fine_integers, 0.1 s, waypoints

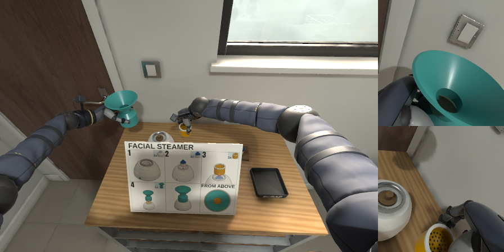R 693 -117 146, 0 0 -100, 96 28 0, 49, tips 15 13 124, 24 76 126, 6 78 125, -10 41 57, -22 41 51. L 733 127 237, -9 -87 -48, -99 10 0, 72, tips 15 -6 124, 21 -93 125, 4 -95 125, -12 -95 121, -28 -90 109. Base. Head -12 45. Camera 130 -17 729, 69 -15 -71, -21 -98 0
69315,-11726,14646,18817,25137,24,4874,1547,1327,12441,2409,7644,12560,606,7759,12541,-970,4130,5679,-2180,4149,5138,73314,12747,23699,14750,-16358,8713,7227,1507,-643,12418,2083,-9285,12537,389,-9454,12522,-1247,-9508,12144,-2790,-8989,10867,0,0,0,-2105,7855

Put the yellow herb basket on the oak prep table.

68339,-21796,12853,18269,25589,53,3514,1640,3114,12164,2292,6706,12434,608,6808,12336,-1068,4248,5564,-2159,4183,5052,73309,12796,23716,14851,-16299,8769,5770,1788,-5438,11215,2010,-6493,12368,412,-7881,12418,-1149,-8707,12169,-2758,-9085,10877,48,0,-3,-2089,7831
